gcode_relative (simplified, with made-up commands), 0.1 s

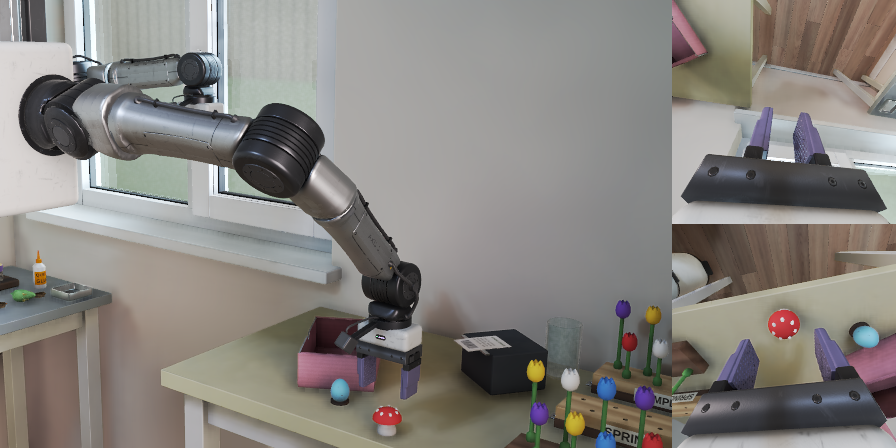R 293 -653 1025, 0 0 -100, 0 100 0, 70. L 502 -28 1334, 0 0 -100, 0 100 0, 28. Base. Camera -834 -1342 1573, 80 57 -21, 58 -81 2

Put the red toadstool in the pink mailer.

T1 G91 G1 X-0.4 Y0.2 Z-14.6 A0.0 B0.0 C0.0 S32.8
